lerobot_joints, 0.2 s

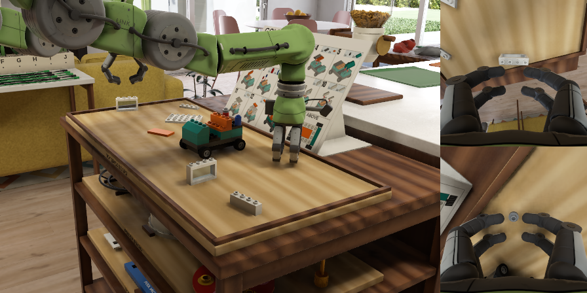R joints -2 36 25 30 145 110 -79, 652 -177 16, 0 0 -100, -70 -71 0, 26, tips 19 -21 130, 18 21 130, -18 21 131, -18 -21 130. L joints 26 1 58 53 120 148 77, 500 400 98, 0 0 -100, -96 29 0, 27, tips 18 22 131, 18 -21 131, -18 -21 130, -18 21 131. Torso joints 761. Base. Camera -14 -950 404, 50 80 -34, 85 -53 1
{"right_j1.pos": -1.9, "right_j2.pos": 35.9, "right_j3.pos": 25.1, "right_j4.pos": 29.6, "right_j5.pos": 144.6, "right_j6.pos": 110.2, "right_j7.pos": -79.0, "right_grip.pos": 21, "right_thumb_x.pos": 18.6, "right_thumb_y.pos": -21.4, "right_thumb_z.pos": 130.2, "right_index_x.pos": 18.4, "right_index_y.pos": 20.8, "right_index_z.pos": 130.1, "right_middle_x.pos": -18.4, "right_middle_y.pos": 21.0, "right_middle_z.pos": 130.7, "right_ring_x.pos": -18.4, "right_ring_y.pos": -20.8, "right_ring_z.pos": 130.2, "left_j1.pos": 25.9, "left_j2.pos": 1.5, "left_j3.pos": 58.4, "left_j4.pos": 52.7, "left_j5.pos": 120.3, "left_j6.pos": 147.6, "left_j7.pos": 77.4, "left_grip.pos": 21, "left_thumb_x.pos": 18.3, "left_thumb_y.pos": 21.8, "left_thumb_z.pos": 130.8, "left_index_x.pos": 18.4, "left_index_y.pos": -21.1, "left_index_z.pos": 130.9, "left_middle_x.pos": -18.4, "left_middle_y.pos": -20.7, "left_middle_z.pos": 130.4, "left_ring_x.pos": -18.4, "left_ring_y.pos": 21.1, "left_ring_z.pos": 130.5, "t1.pos": 761.4, "forward.pos": 0.0, "left.pos": 0.0, "turn_left.pos": 0.0}

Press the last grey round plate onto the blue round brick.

{"right_j1.pos": -1.9, "right_j2.pos": 36.0, "right_j3.pos": 25.1, "right_j4.pos": 29.6, "right_j5.pos": 144.6, "right_j6.pos": 110.2, "right_j7.pos": -79.0, "right_grip.pos": 21, "right_thumb_x.pos": 18.6, "right_thumb_y.pos": -20.9, "right_thumb_z.pos": 129.5, "right_index_x.pos": 18.4, "right_index_y.pos": 20.9, "right_index_z.pos": 130.1, "right_middle_x.pos": -18.4, "right_middle_y.pos": 20.7, "right_middle_z.pos": 130.0, "right_ring_x.pos": -18.4, "right_ring_y.pos": -20.9, "right_ring_z.pos": 130.2, "left_j1.pos": 25.9, "left_j2.pos": 1.5, "left_j3.pos": 58.5, "left_j4.pos": 52.7, "left_j5.pos": 120.3, "left_j6.pos": 147.6, "left_j7.pos": 77.4, "left_grip.pos": 57, "left_thumb_x.pos": 18.3, "left_thumb_y.pos": 52.8, "left_thumb_z.pos": 147.8, "left_index_x.pos": 18.4, "left_index_y.pos": -53.1, "left_index_z.pos": 147.9, "left_middle_x.pos": -18.4, "left_middle_y.pos": -53.8, "left_middle_z.pos": 147.4, "left_ring_x.pos": -18.4, "left_ring_y.pos": 53.1, "left_ring_z.pos": 147.5, "t1.pos": 761.4, "forward.pos": -0.2, "left.pos": 0.1, "turn_left.pos": 0.0}
